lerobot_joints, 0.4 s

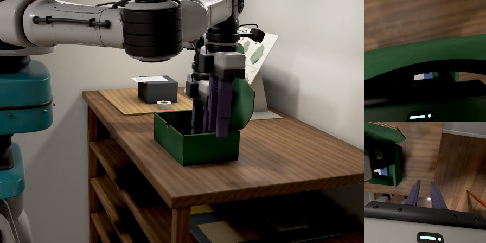R joints 92 55 -86 104 -88 95 -130, 455 -273 123, 1 0 -100, -2 -100 0, 30. L joints 82 -10 -90 54 -97 88 -115, 497 -88 28, 0 2 -100, 1 -100 -2, 55. Torso joints 381. Base. Camera 22 -1213 430, 34 90 -27, 94 -34 3
{"right_j1.pos": 91.9, "right_j2.pos": 55.1, "right_j3.pos": -85.9, "right_j4.pos": 104.0, "right_j5.pos": -87.9, "right_j6.pos": 95.1, "right_j7.pos": -130.1, "right_grip.pos": 23, "left_j1.pos": 82.4, "left_j2.pos": -9.9, "left_j3.pos": -89.7, "left_j4.pos": 53.9, "left_j5.pos": -97.3, "left_j6.pos": 87.8, "left_j7.pos": -115.2, "left_grip.pos": 43, "t1.pos": 380.8, "forward.pos": 0.0, "left.pos": 0.0, "turn_left.pos": 0.0}

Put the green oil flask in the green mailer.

{"right_j1.pos": 92.0, "right_j2.pos": 55.2, "right_j3.pos": -85.9, "right_j4.pos": 104.1, "right_j5.pos": -87.8, "right_j6.pos": 95.2, "right_j7.pos": -130.1, "right_grip.pos": 23, "left_j1.pos": 85.5, "left_j2.pos": -9.0, "left_j3.pos": -87.8, "left_j4.pos": 56.1, "left_j5.pos": -95.4, "left_j6.pos": 90.6, "left_j7.pos": -114.1, "left_grip.pos": 43, "t1.pos": 380.6, "forward.pos": 0.0, "left.pos": 0.0, "turn_left.pos": 0.0}
